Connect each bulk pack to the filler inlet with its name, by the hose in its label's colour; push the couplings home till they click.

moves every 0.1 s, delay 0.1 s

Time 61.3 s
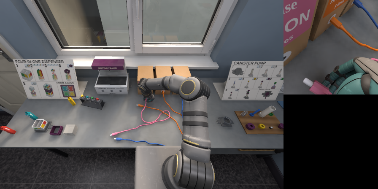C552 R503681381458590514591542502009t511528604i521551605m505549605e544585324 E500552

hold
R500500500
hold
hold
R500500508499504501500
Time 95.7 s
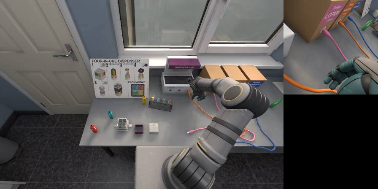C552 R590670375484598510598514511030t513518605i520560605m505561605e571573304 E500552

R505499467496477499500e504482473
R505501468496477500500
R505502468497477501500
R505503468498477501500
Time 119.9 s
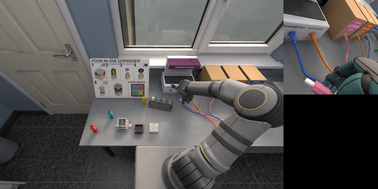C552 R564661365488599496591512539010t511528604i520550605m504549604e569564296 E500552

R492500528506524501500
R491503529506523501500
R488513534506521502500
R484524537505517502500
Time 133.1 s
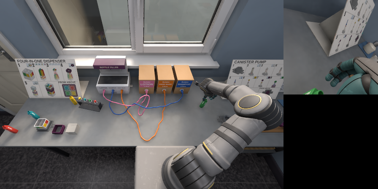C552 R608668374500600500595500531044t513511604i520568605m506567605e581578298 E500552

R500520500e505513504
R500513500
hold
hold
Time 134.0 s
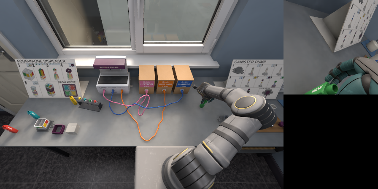C552 R608676374500600500595500531037t513515604i520565605m506565605e582582300 E500552

Rt500504500i500495500m500496500
Rt500504500i500495500m500496500
Rt500504500i500495500m500496500
Rt500504500i500495500m500496500
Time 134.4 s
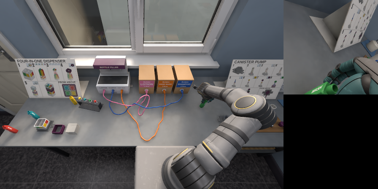C552 R608676374500600500595500531028t513519604i520559605m506560605e582582300 E500552

Rt500504500i500495500m500496500
Rt500504500i500495500m500496500
Rt500504500i500495500m500496500
Rt500499500i499500500m500496501
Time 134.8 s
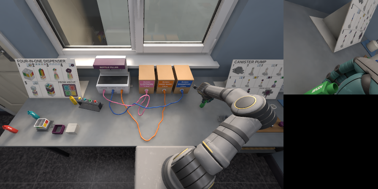C552 R608676374500600500595500531020t513522605i520554606m506556605e582582300 E500552

Rt500503499i499498499m499500500
Rt501508498i499496499m499499499
Rt501514496i499494498m499497498
Rt501514496i499493498m500495498
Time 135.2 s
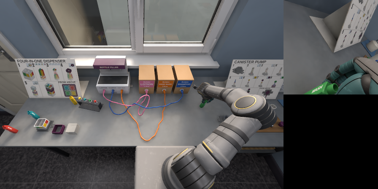C552 R608676374500600500595500531019t513523604i520553606m505555605e582582300 E500552

hold
Rt501512497i499492498
hold
hold
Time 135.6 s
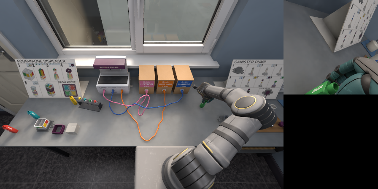C552 R608676374500600500595500531018t513524604i520553606m505555605e582582300 E500552

R498485500
R495472498
R481466490
R465471480500499500500
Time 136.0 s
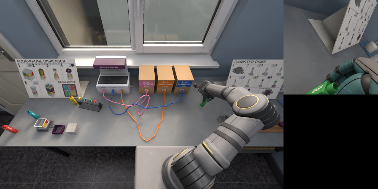C552 R607670374501600500595499531018t512524604i520553606m505554605e581580299 E500552

R450482473e484467484
R444491470499498500500e483471486
R441497469499498501500e483476490
R440499469499498501500e480479493
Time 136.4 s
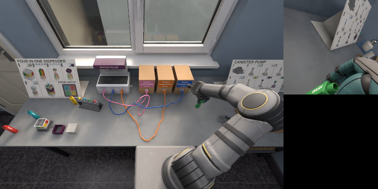C552 R591664365501600501594499533018t512524604i520553606m505554605e576569294 E500552

R438499471499498501500e480482497
R437500474499498500500e480486501
R435500479e481490507
R434501483500498500500e481495512
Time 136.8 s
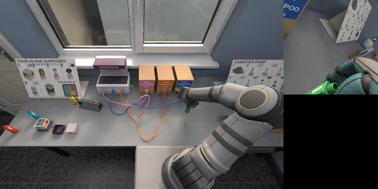C552 R571664355500600501594499535018t512524604i520553606m505554605e570562292 E500552

R434501487e482499517
R433501489500498501500e482503521
R433501491499498501500e482507525
R433501492e480510528
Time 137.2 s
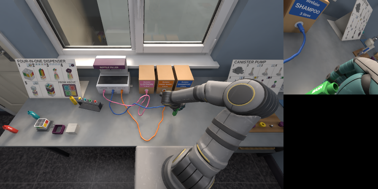C552 R548664351500600501593499537018t512524604i520553606m505554605e563561297 E500552

R435503492499498500500e477514530
R439506493e475516531
R455517495e479521530
R473527497500499500500e485523527
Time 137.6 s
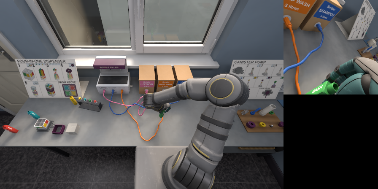C552 R526666348501600500592499539018t512524604i520553606m505554605e556565307 E500552

R489530499e492522522
R497525500
R500515500
hold
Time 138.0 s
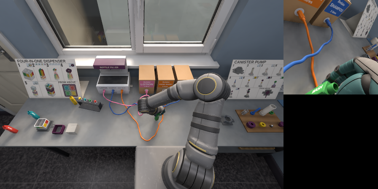C552 R522675347501600500592499539018t512524604i520553606m505554605e551573315 E500552

R501502500
hold
hold
Rt501506499i500496499m500497499
Rt501500500i500500501m500499500
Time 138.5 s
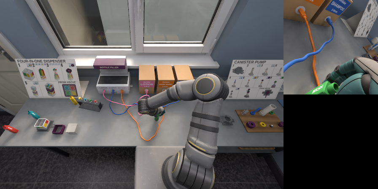C552 R522676347501600500592499539018t512524604i520553606m505554605e551574316 E500552

Rt500499500i500501500m500501500
Rt500499500i500502500m500502500
Rt500498500i500503499m500503500
Rt500498500i500503500m500503500
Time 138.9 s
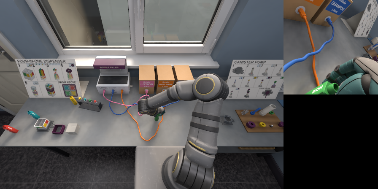C552 R522676347501600500592499539021t512522605i520555606m505556605e551574316 E500552

Rt500492500i500510500m500508500
Rt500490500i500512500m500510500
hold
hold
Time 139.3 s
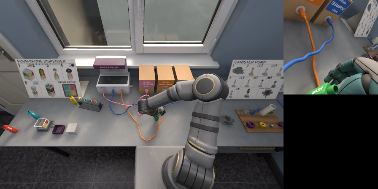C552 R522676347501600500592499539041t512513605i520566606m506566605e551574316 E500552

hold
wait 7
R501484500
R503468499
R510451499500500501500e511466466
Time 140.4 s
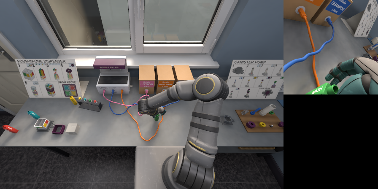C552 R522674347500600500592499539044t512511605i520568606m506567605e552571313 E500552

R520446498e515462454
R536449496e517461444
R549456495e513463437
R555462493e508468435
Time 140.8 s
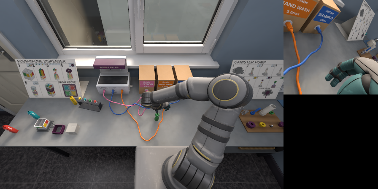C552 R527658347499600501592500540044t512511605i520568606m506567605e556561302 E500552

R555466493e504475439
R546472494e503484450
R536479496
R522488498
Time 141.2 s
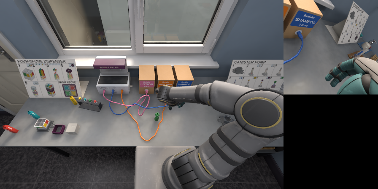C551 R545646345499600501592501540044t512511605i520568606m506567605e558551281 E500552

hold
hold
hold
hold
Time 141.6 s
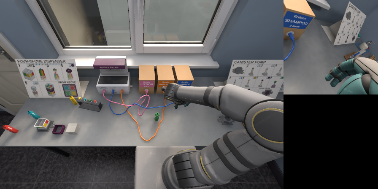C552 R550643344499600500592500540044t512511605i520568606m506567605e560551276 E500552

hold
hold
hold
hold
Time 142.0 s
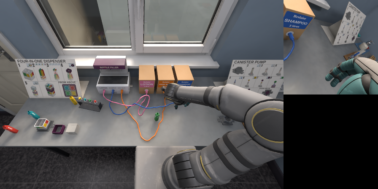C552 R551643344500600500592500539044t512511605i520568606m506567605e560551276 E500552

hold
hold
hold
hold
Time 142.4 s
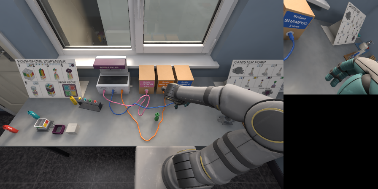C552 R551643344500600500592500539044t512511605i520568606m506567605e560551276 E500552

done
